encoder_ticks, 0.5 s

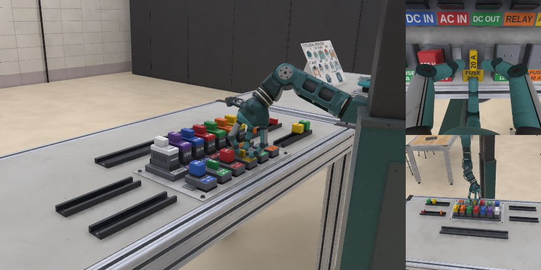R joints -78 1 110 28 -74 128, 119 390 854, 9 18 -98, 61 -79 -9, 31, tips 0 -25 152, 21 12 152, -20 12 152. Torso joints 716. Base. Camera -934 197 1245, 91 28 -31, 30 -95 2
1158,2061,3304,2362,1204,3509,31,0,-25,152,21,12,152,-20,12,152,716,0,0,2048

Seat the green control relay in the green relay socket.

1312,2072,3378,2441,1060,3433,36,0,-26,152,23,13,152,-23,13,152,716,0,0,2048
